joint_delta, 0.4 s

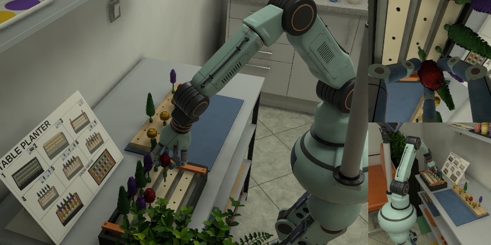R joints -45 30 95 -27 41 73, 450 372 172, 32 0 -95, 93 -17 32, 28, tips 0 -23 146, 18 10 146, -20 11 146. Torso joints 309. Base. Camera 80 1215 981, 28 -76 -59, -94 -34 0

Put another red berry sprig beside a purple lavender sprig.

R508517491525494477485t500507497i489494495m510495496 B500500500
